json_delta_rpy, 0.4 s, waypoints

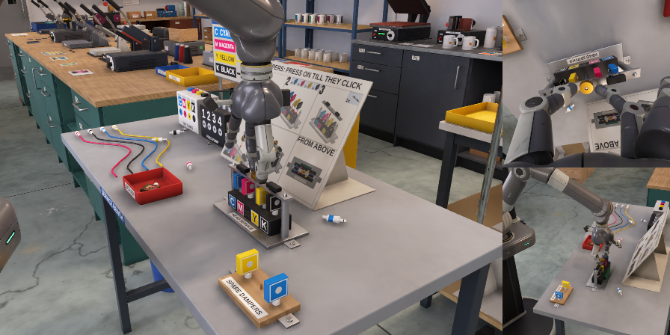R 585 255 1001, 0 0 -100, -12 99 0, 31, tips 0 -28 176, 30 125 157, 0 26 179, -30 125 157. Camera 463 -561 1332, 12 92 -37, 99 -14 -2

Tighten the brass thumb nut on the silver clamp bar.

{"arm": {"position": {"x": 0.0, "y": -0.6, "z": -2.5}, "rotation": {"roll": 0.0, "pitch": 0.0, "yaw": 47.9}, "thumb": {"thumb_x": 0.0, "thumb_y": -0.1, "thumb_z": -0.1}, "index": {"index_x": 0.0, "index_y": 0.7, "index_z": -0.8}, "middle": {"middle_x": 0.0, "middle_y": 0.1, "middle_z": -0.1}, "ring": {"ring_x": 0.0, "ring_y": -0.8, "ring_z": 0.1}}}
